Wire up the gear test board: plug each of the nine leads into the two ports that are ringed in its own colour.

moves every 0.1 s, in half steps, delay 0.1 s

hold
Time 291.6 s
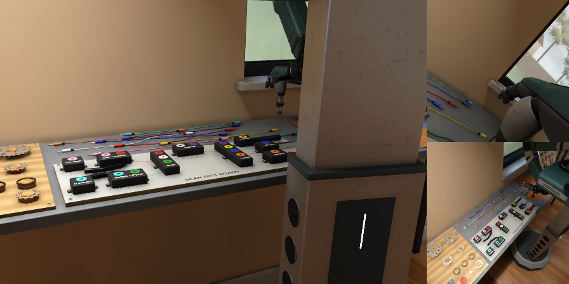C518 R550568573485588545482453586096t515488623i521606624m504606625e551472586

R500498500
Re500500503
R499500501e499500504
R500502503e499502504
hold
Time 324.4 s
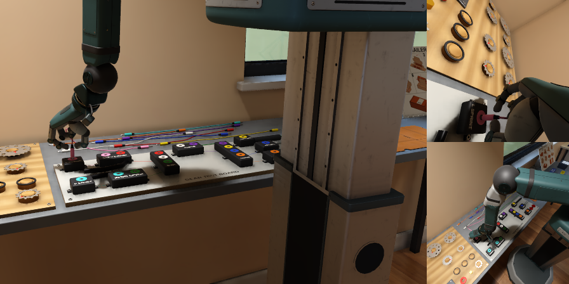C518 R414592513506594533402500519004t517533606i522560608m506543569e456455483

Rt500504500
Rt500502500i499495500
Ri500495500
Rt500502500i500501500
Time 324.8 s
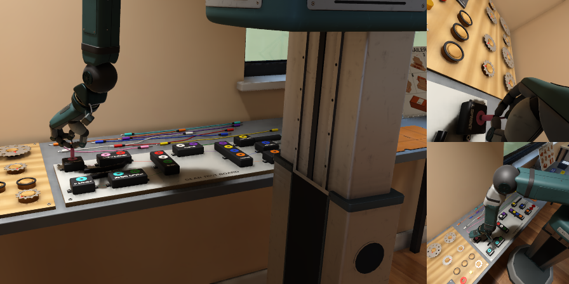C518 R414592513506594534402500518000t517537607i519555608m506543574e456455483

Rt501502498i501496498
Rt502512492i503487492m500500497
Rt503519487i504480486
Rt503521485i505479484m500500497
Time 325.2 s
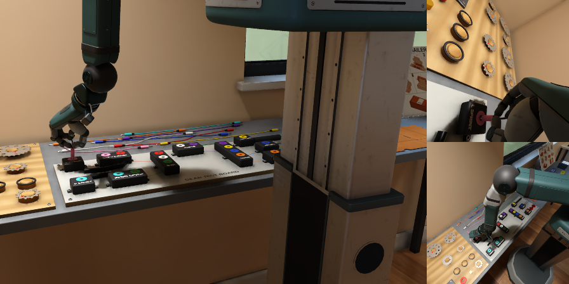C518 R414592513506594534402500518000t518537606i519554608m506543572e456455483

Rm500500497
R501504499i505479484m500500497
R501508496t503520487i505480486m500500497
R501514496t503522485i505479484m500500497
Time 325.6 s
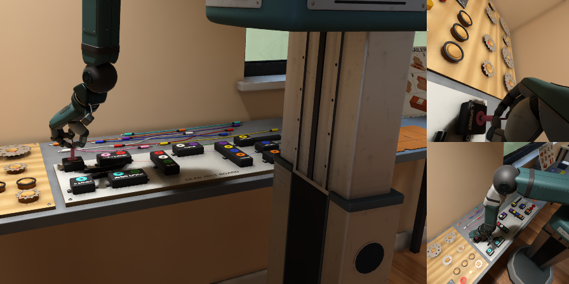C518 R414592513506594534402500518000t518537607i519554608m507543569e456455483

R500518497m500500497
R501522499m500500497
R504522498m500500497
R504526498
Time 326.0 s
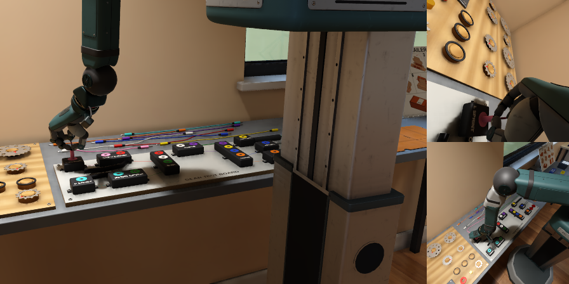C518 R414593513505594534402499518000t518537606i519555608m507543565e455457483

R505530497
Ri505478484m500501499
hold
R504520498
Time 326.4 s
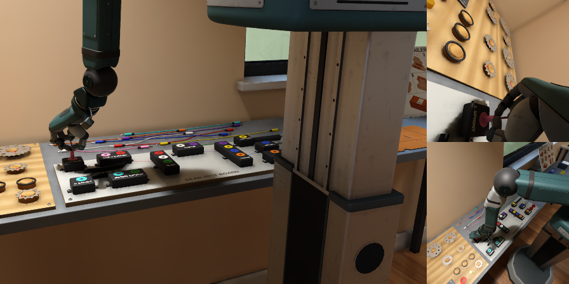C518 R414593513505594534402498518000t517537606i519555608m507544563e455457483

R503514500m500501499
R503510500t503516490i504484489m500500502
R503506500t501505497i501497496m500499505
R503498497t500497500i499506499m500499510
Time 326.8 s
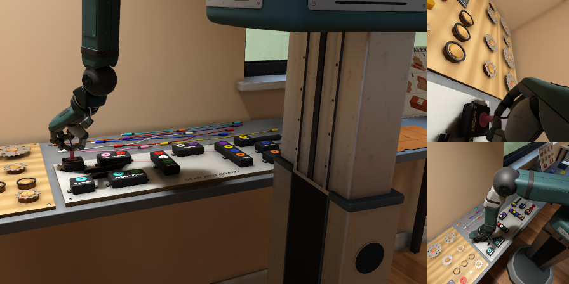C518 R414593513506594533402499518000t517537606i519555608m507544565e455457483

R502488494501498499500t500495501i499507500
R500484494i499507501
R500492497500500500500i499503501
Rm500500502
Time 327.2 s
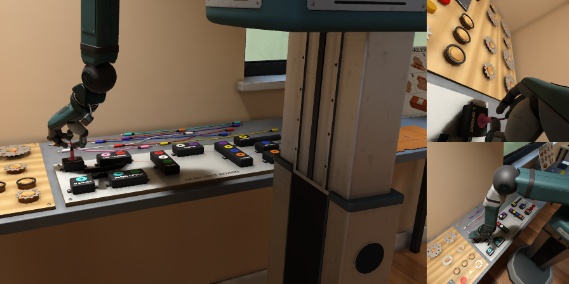C518 R414591512506594534402500517005t517533607i518562608m507544573e455455482

Ri500499500
hold
hold
R504478501499502501500t501499500i500501500
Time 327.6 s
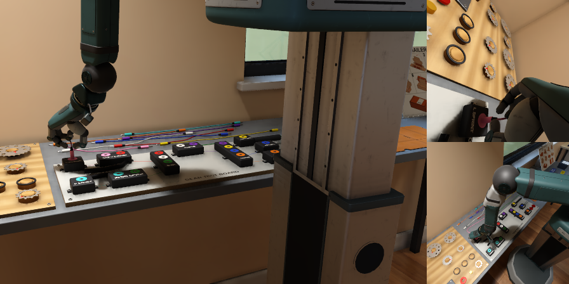C518 R414592512506594533402500517005t517532607i518561608m507544574e455455482

R512462508497508503500
R531472535491524508500
R552498568485540511500i500501500
R566514588482552514500
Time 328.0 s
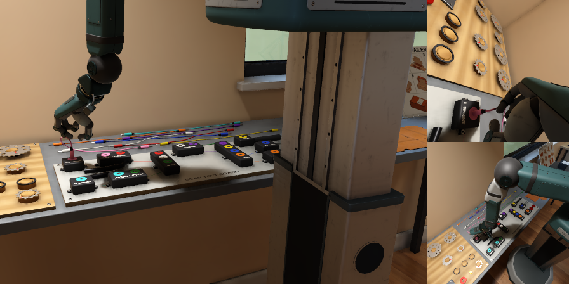C518 R420587518506596527406497534007t518531607i518562608m507544574e459450487

R573520599483556517500
R576518602483558519500
R580520600483556519500
R578518599484554518500
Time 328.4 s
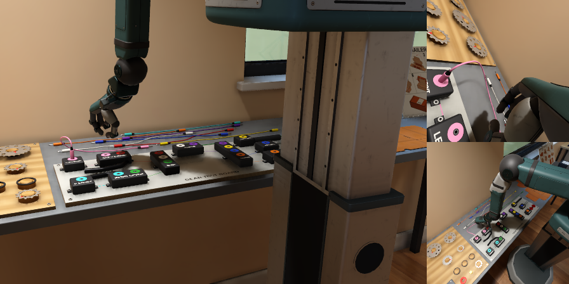C518 R433591536502599513424493565007t518531607i518563608m507544574e468454496

R575520596486552519500
R566518585490546518500
R558518570492536515500
R546518557495526509500
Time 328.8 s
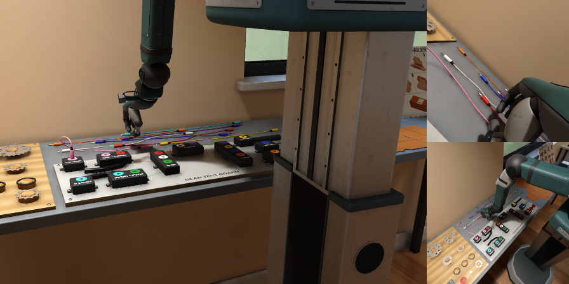C518 R447595555491600504456493589007t518531607i518563608m507544574e481461507

R535522542498518506500
R520514523500510503500
hold
R503498500500500500500
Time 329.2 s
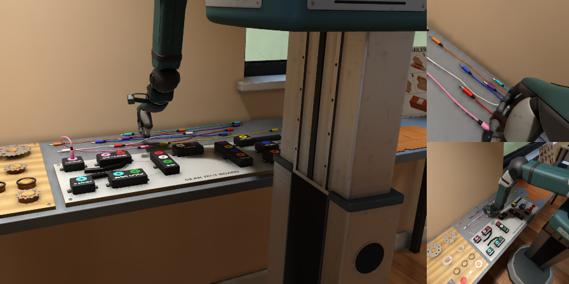C518 R452598561488599503464493593007t518531607i518563608m507544574e485465509

hold
R501504501
R499520501
R496536502501498499500
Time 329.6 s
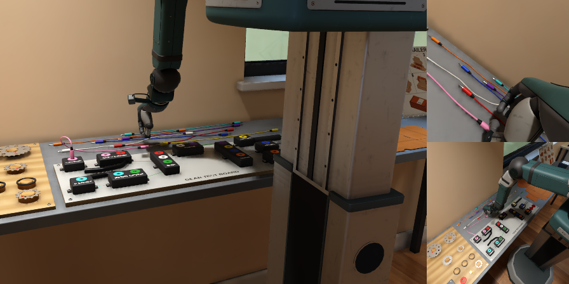C518 R452599561488599503464493593007t518531607i518563608m507544574e485466509

R494544500
R497540500501498499500
R500532500
R500522500t500505500i501495500
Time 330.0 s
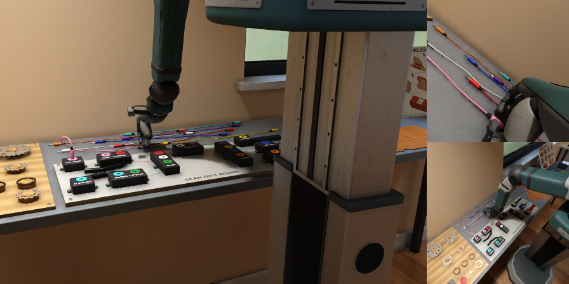C518 R451608561489599503462493592007t518531607i518563608m507544574e485475509

R500512500500500500500
Ri501495500
Ri500495499
Ri500495500
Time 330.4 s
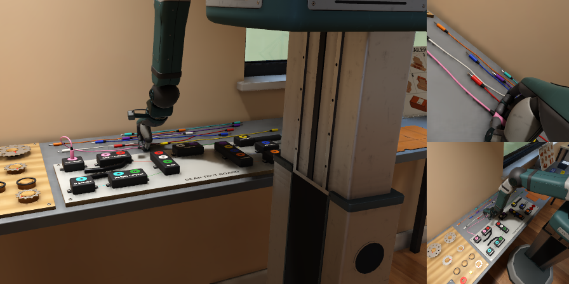C518 R451609561489599503462493592000t518536606i519558608m507544574e485476508

Rt500500499i500496498m500500499
Rt501507495i502491494m500500497
Rt502515490i504485489
Rt502516490i503485489m500500497
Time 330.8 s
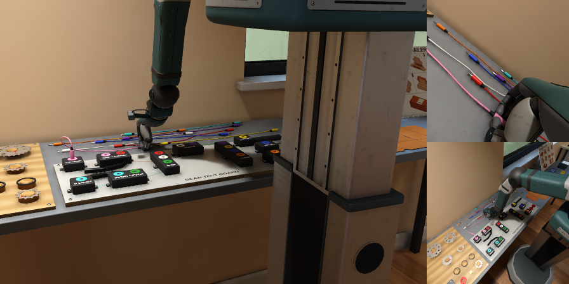C518 R451609561489599503462493592000t518536605i519555607m507544573e485476508

R500494500t502517491i504483490m500500497
R500486500m500500497
R500480500m500500497
R499476499t502517490i504484489m500500497
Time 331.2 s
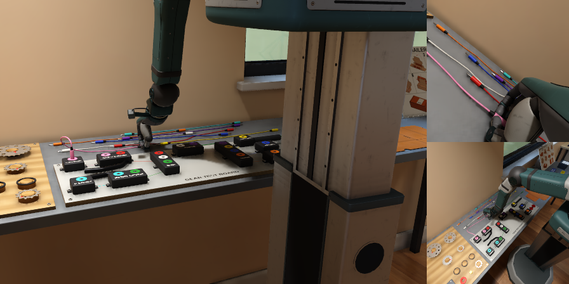C518 R451607561489599503462493592000t518537605i519554608m507544569e485474509

R497462495500502503500
R493448486501506508500i504484488m500500497
R485438468501512520500
R477436453503518530500m500500497
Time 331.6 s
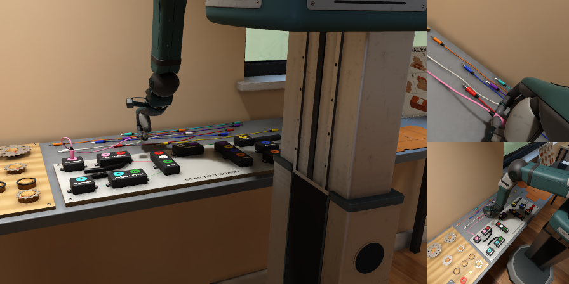C518 R450597558483598505467490594000t518537605i519554608m507544565e484464509

R472452444503524542500
R471472439502528552500
R469488438501528557500m500501499
R471494439498524560500
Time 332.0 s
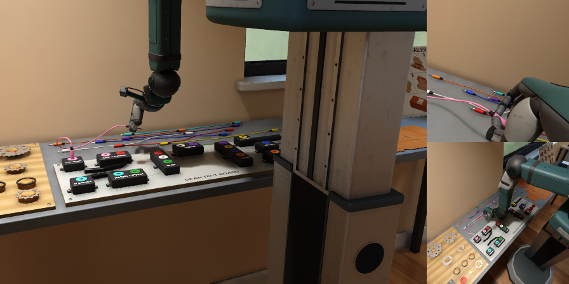C518 R444589548456589511487482597000t518537605i519554608m507544563e480461507

R471500439495522560500
R471504439494518561500
R469506441491514561500
R471508442490510560500
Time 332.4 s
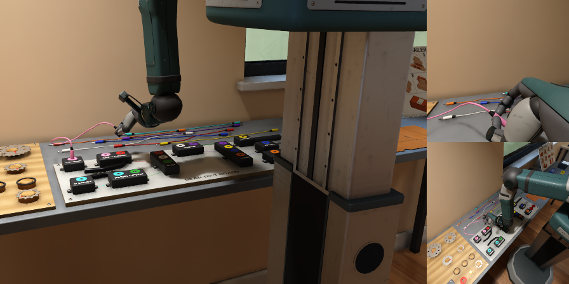C518 R436588534422560517511486599000t518537605i519554608m507545563e474475501

R473508446491506556500
R474510451492502549500
R476514458492498536500
R481518464493496523500
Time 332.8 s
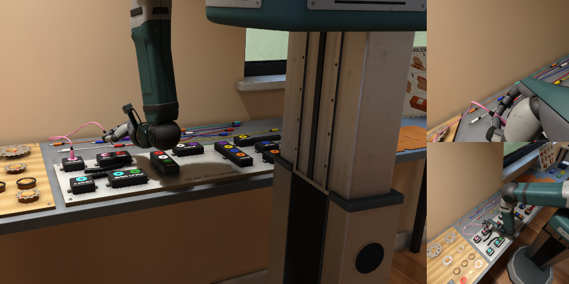C518 R430589524406531515515498599000t518537605i519554608m507545563e470488494

R487514478497496513500
hold
hold
hold
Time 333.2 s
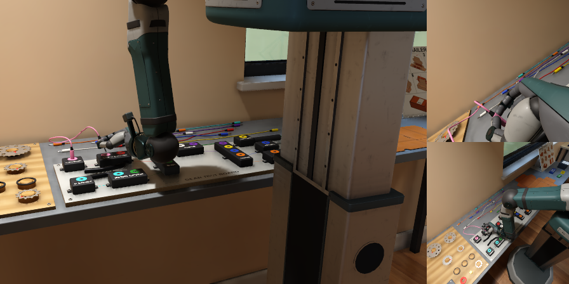C518 R429591521404526513514500599000t518537605i519554608m507545563e469492492

hold
hold
hold
R499506501
R497512503503500500500
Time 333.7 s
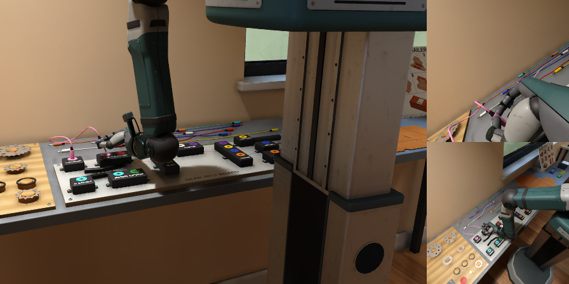C518 R429591521404526513514500599000t518537605i519554608m507545563e470492492

R499512501
R500510500
hold
R503504500
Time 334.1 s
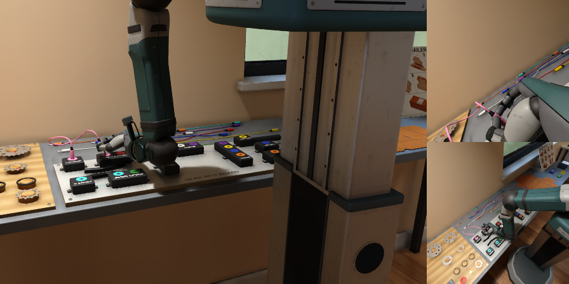C518 R428593522404526513514499599000t518537605i519554608m507545563e470495491

R504504498
R507504495
R507504498
R507504501499502499500
